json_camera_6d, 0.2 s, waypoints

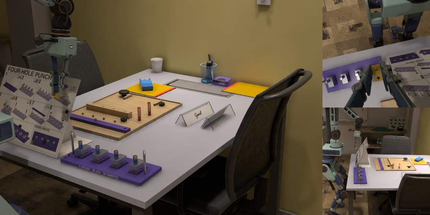R -348 -59 1624, -8 98 20, -84 -17 51, 21. Base. Camera 762, -2 -94 -34
{"arm": {"position": [-0.348, -0.059, 1.624], "rotation": [-0.536, 0.124, -0.835, -0.840, -0.170, 0.514], "gripper": 0.021}, "base": [0.000, 0.000, 0.000]}

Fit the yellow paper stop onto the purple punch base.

{"arm": {"position": [-0.347, 0.001, 1.645], "rotation": [-0.533, 0.132, -0.836, -0.844, -0.162, 0.512], "gripper": 0.012}, "base": [0.000, 0.000, 0.000]}
